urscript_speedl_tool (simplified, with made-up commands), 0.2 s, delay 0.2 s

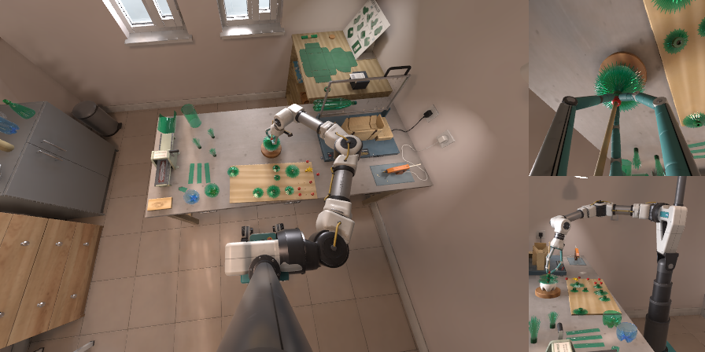R 48 1010 669, -15 96 23, -81 1 -58, 13, tips 0 -12 199, 10 5 199, -14 6 200. Base. Camera 1154, 0 93 37, 100 0 0

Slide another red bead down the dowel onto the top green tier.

speedl(in_tool([0.001, -0.002, -0.006, 0.00, 0.00, 0.00]), a=5)
rq_move(229)
set_thumb([0.000, -0.011, 0.000])
set_index([0.006, 0.000, -0.001])
set_middle([-0.012, 0.002, 0.001])
set_base([0.000, 0.000, 0.00])
